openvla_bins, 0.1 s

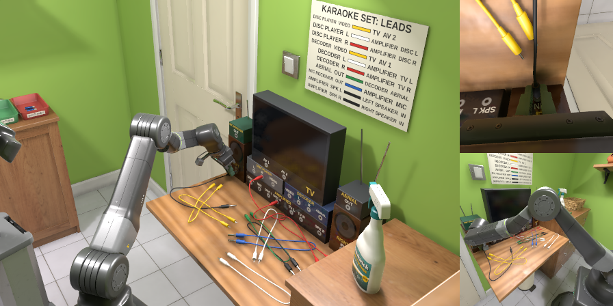R 2 77 1851, 36 66 66, -57 -40 72, 13. Base. Camera 1822, -1 -87 -49

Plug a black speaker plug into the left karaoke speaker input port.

131 127 129 128 128 128 0 128 128 128
